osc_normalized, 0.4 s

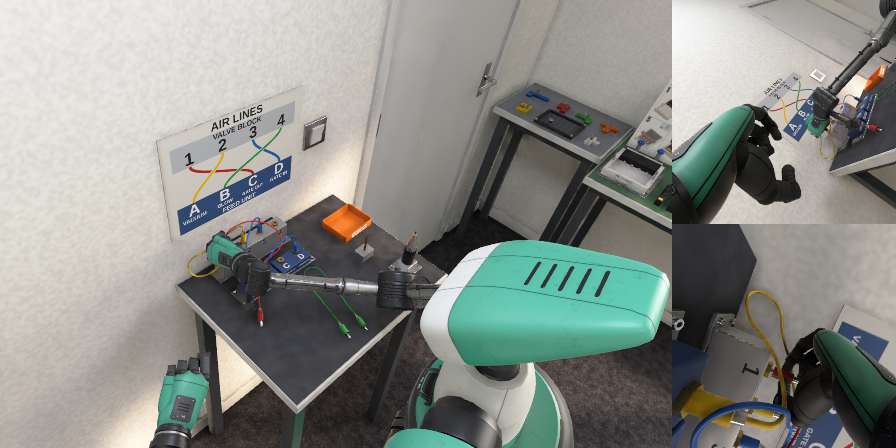R 717 -220 100, 42 -85 -32, 90 44 2, 0, tips 16 36 106, 18 57 108, 6 45 63, -10 43 56, -22 42 51. L 512 163 182, 55 -61 -57, -3 67 -74, 22, tips 17 -21 107, 17 -73 107, 6 -44 74, -10 -41 66, -21 -39 60. Base. Camera 120 540 1076, 27 -69 -68, -88 -46 11

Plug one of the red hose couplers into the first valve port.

[-0.006, -0.008, -0.030, 0.000, 0.000, 0.000, 1.00, 0.000, 0.000, 0.000, 0.000, 0.000, 0.000, 0.000, 0.000, 0.000, 0.000, 0.000, 0.000, 0.000, 0.000, 0.000, 0.000, 0.000, 0.000, 0.000, 0.000, 0.000, 0.54, 0.000, 0.000, 0.000, 0.000, 0.000, 0.000, 0.000, 0.000, 0.000, 0.000, 0.000, 0.000, 0.000, 0.000, 0.000, 0.000, 0.000, 0.000]
